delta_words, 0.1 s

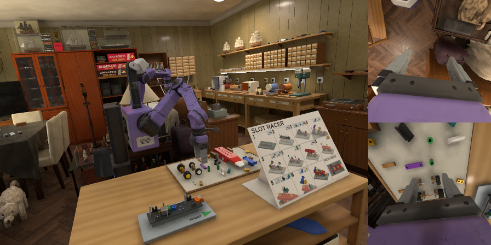R 45 411 901, 1 100 -1, 36 -1 -93, 61. L -156 204 1832, 0 100 0, -40 0 92, 94. Base. Camera 492, -2 24 97, 100 9 0

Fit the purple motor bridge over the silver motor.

R right 4 down 8 away 38 tipaway 0 L right 0 tipaway 0 B500500500
